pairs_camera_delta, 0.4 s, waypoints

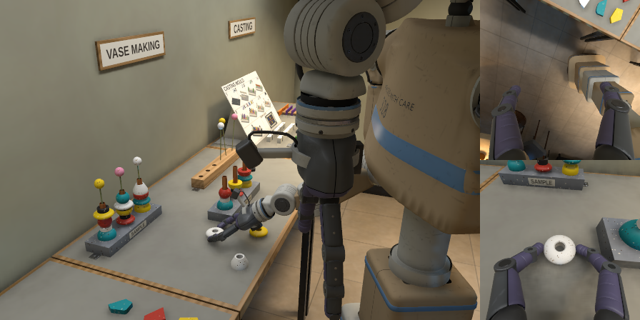R -65 204 1167, -77 44 46, 32 -36 88, 51, tips 0 -34 146, 0 33 146. L 84 107 452, 1 93 38, -3 -38 93, 126, tips 0 75 146, 0 -74 147. Base. Camera 640, -1 -93 -38

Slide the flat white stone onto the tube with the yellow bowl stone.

R: position x=+0 y=-3 z=-1 rotation rx=-0.1 ry=+0.0 rz=+0.0 grip=-17 thumb thumb_x=+0 thumb_y=+8 thumb_z=-2 index index_x=+0 index_y=-12 index_z=-3 | L: position x=+0 y=+0 z=+0 rotation rx=-0.1 ry=+0.0 rz=+0.1 | base forward=+0 left=+0 turn_left=+0.0
